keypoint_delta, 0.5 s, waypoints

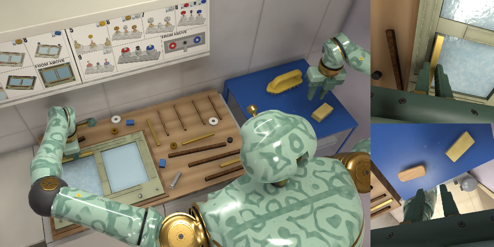R 452 878 764, 0 100 0, 99 0 11, 28. L -370 1027 616, -5 100 2, 35 4 -93, 11. Base. Camera 1938, 1 81 59, 100 -1 0

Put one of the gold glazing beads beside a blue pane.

R500500500 L499512499499499505503499494 B500500500
